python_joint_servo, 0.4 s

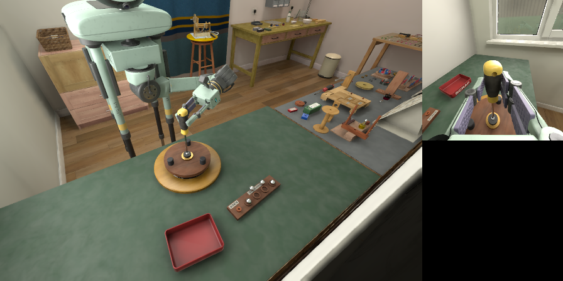R joints -95 78 64 125 37 63 46, 593 19 234, 29 -91 -30, -95 -30 -3, 32. Torso joints 600. Base. Camera 1083 -218 619, -61 43 -67, 56 83 2
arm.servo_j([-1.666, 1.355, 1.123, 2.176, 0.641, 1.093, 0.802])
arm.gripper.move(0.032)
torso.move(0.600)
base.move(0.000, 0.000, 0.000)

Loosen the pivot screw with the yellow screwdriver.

arm.servo_j([-1.848, 1.455, 1.154, 2.381, 0.777, 0.800, 0.581])
arm.gripper.move(0.000)
torso.move(0.599)
